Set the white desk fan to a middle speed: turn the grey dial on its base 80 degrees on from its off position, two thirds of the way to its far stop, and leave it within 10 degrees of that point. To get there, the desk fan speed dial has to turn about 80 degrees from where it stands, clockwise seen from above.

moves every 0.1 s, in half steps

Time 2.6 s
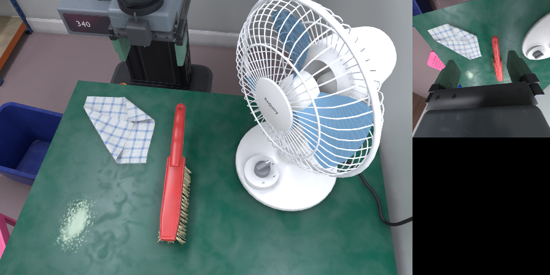C559 R473609355500600500599500486094e445512420

R500500500500500500466
R506504491505504496500
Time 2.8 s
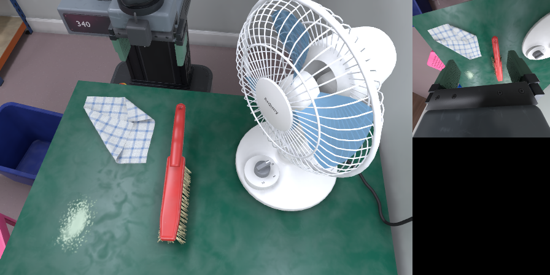C559 R473609355500600500599500486094e445512420

R515508477512512493500
R523514464517518490500
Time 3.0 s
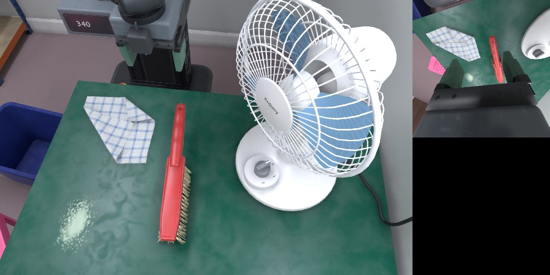C559 R475611352503600506598498480075e447513416

R529518459522520486500
R531520458524522485500
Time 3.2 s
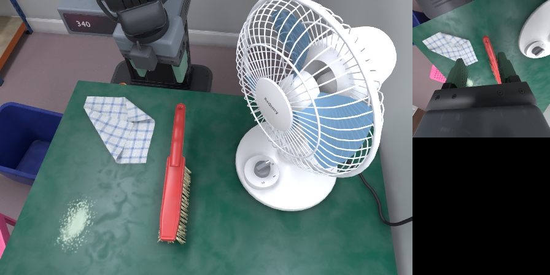C559 R478612348508599512597495474061e449517409

R530520456523522484500
R530520456523522484500
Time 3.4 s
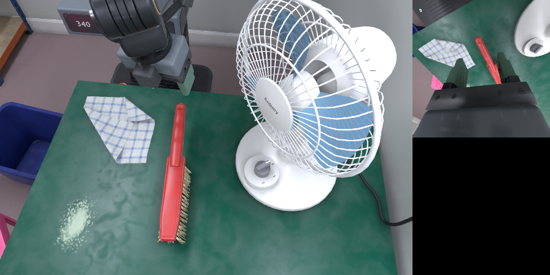C559 R482615342517596522593492464060e450521402

R530522456523522484500
R531522458523522484500
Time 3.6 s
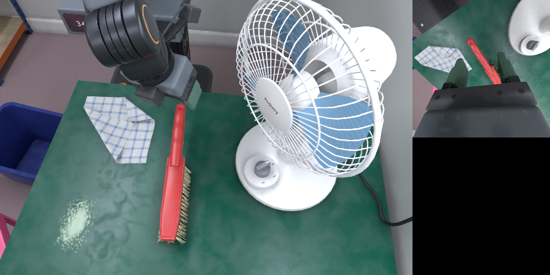C559 R485617338525593528589490455060e451526395

R531522458521522482500
R532522459521522482500
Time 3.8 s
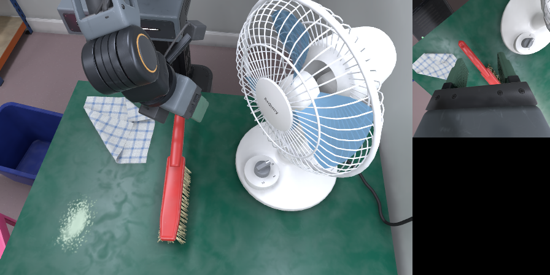C559 R488619334531589532585489449060e452531389

R535524460524522482500
R539524462523520481500
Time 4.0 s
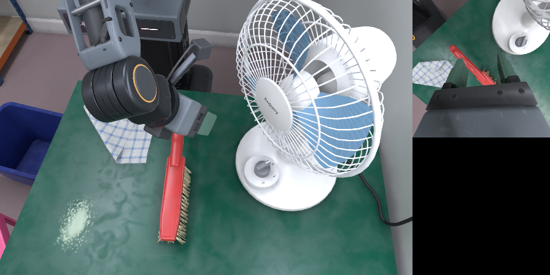C559 R493622329542582538579488439060e453538383

R541524465521520482500
R544524465521522482500
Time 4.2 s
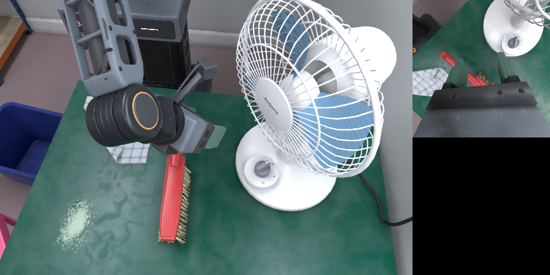C559 R496624326548578541574488434060e453545378

R545526467521522482500
R549528469524522482500
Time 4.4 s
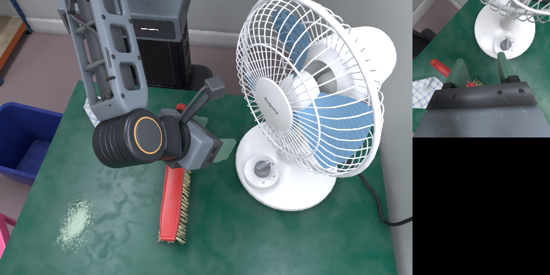C559 R502628321559569543566490426060e454552374

R552528472524520482500
R547526476520518483500
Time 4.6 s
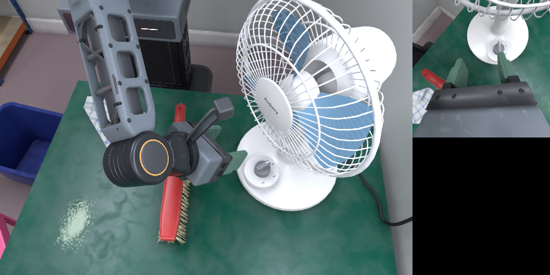C559 R506630319564563544561492422060e455561370

R540522481517516485500
R526514488510512490500
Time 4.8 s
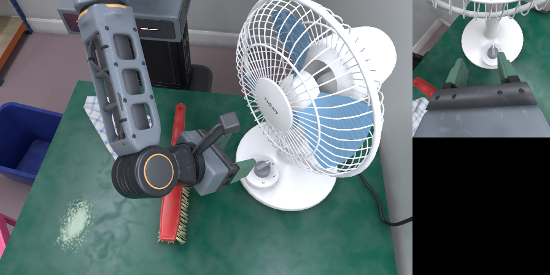C559 R512633316571555544555495417060e456567368

R512506496
hold
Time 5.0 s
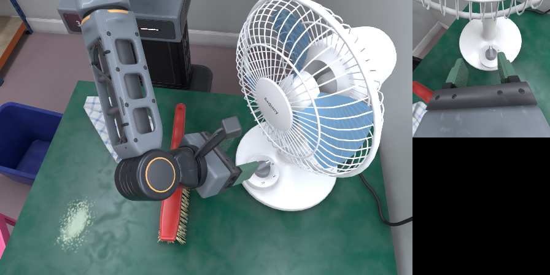C559 R512633316572554543554494416060e457569368

R500500500500500500500
hold
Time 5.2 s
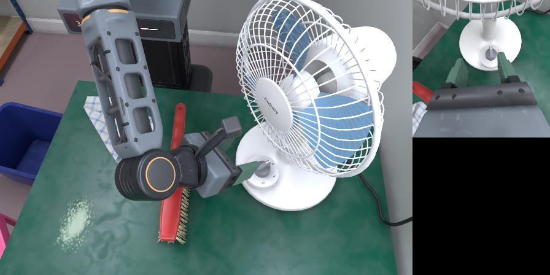C559 R512634316572554543554495416060e457569368

hold
R509506499505504496500
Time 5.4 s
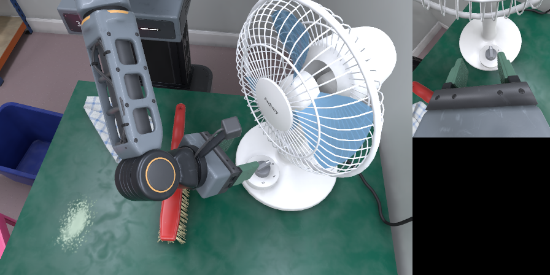C559 R512634316573554543554495416060e457569368

R524516492511508492500
R537528493515508489500
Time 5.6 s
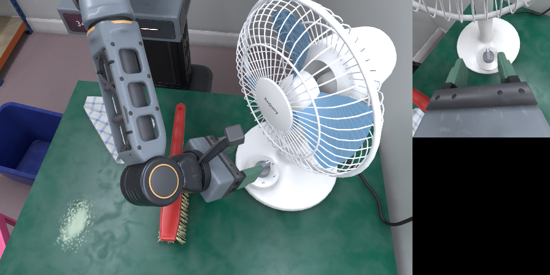C559 R516636315576549543551497414060e457573367

R543532498515504489500
R539528506510498493500
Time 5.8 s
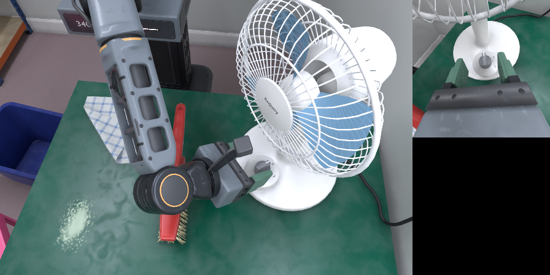C559 R520640315578544545550500413060e459581367

R533524511504492495500
R525516511500492497500
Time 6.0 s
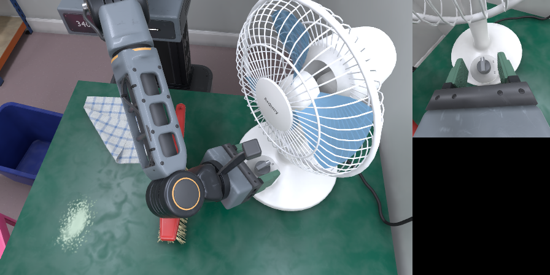C559 R523641316577543547552500415060e461588367

R517512510500494500500
R510506507
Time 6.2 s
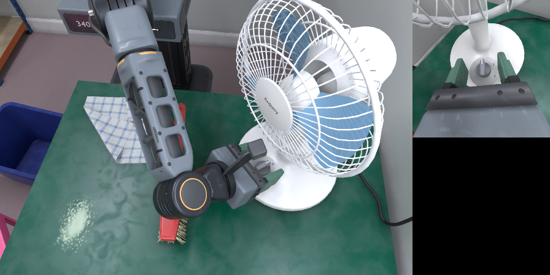C559 R525643317576543549555500416060e462592368

hold
hold
R497500500500500500461
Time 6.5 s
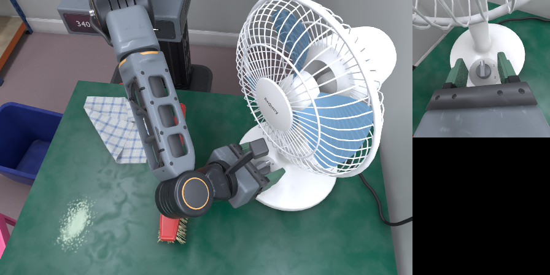C559 R526643317576542549555500416060e462592368

hold
R500500500
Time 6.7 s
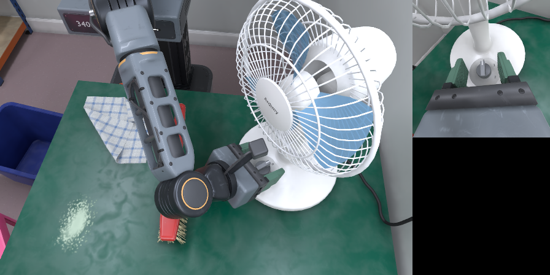C559 R525643317576543549555500416058e462592368

hold
hold
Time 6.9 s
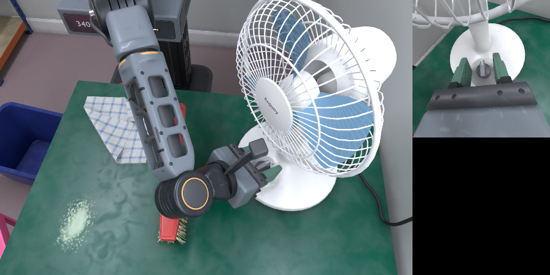C559 R526643317576543549555500416040e462592368

hold
hold
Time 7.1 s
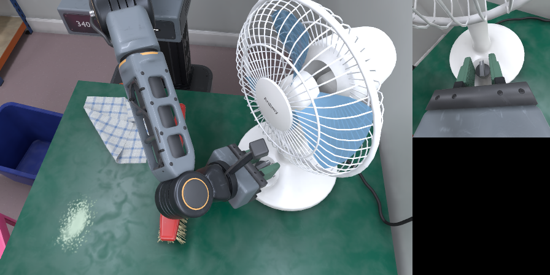C559 R526643317576543549555500416030e462592368

hold
hold
R500500500502506499500
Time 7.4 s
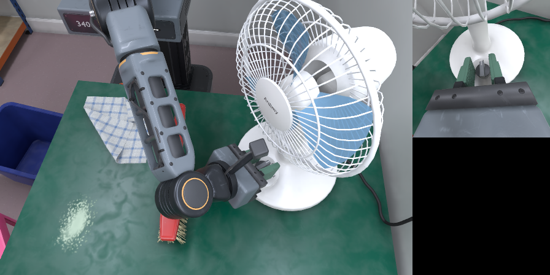C559 R526643317576543549555500416030e462592368

R500500497503518498500
R500500497504528499500
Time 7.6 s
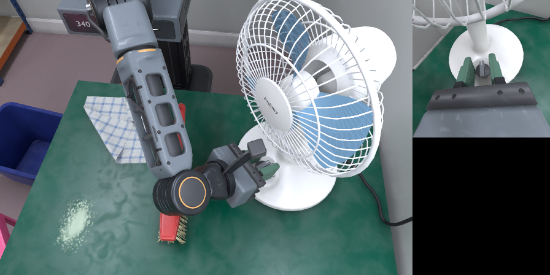C559 R526643317579541545549500413030e462587368

R502500496504534502500
R502500496504536502500
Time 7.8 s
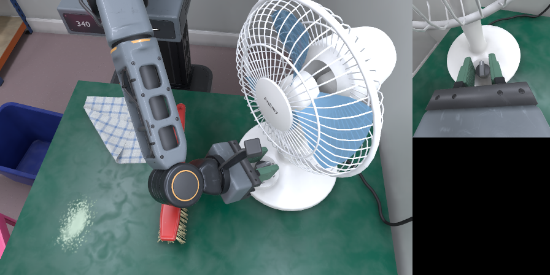C559 R526643317584541535538501407030e461578368

R502500496505538504500
R501500494505538504500
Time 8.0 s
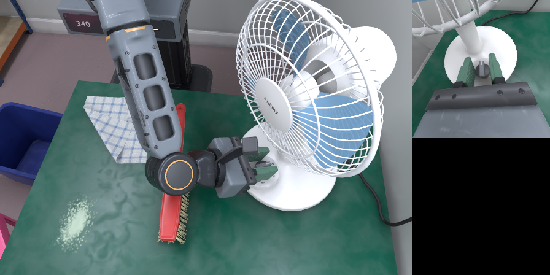C559 R526643316588541523524502403030e461571369

R501500494504538502500
R501500494504538502500
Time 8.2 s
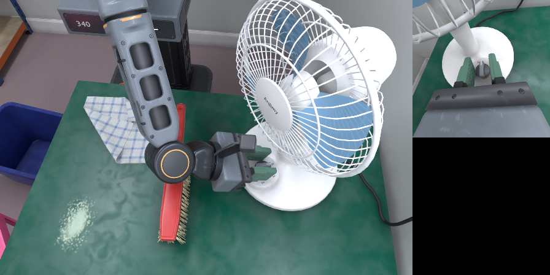C559 R526643316590542510510503401030e461565371

R501500494505536504500
R501498494504536502500
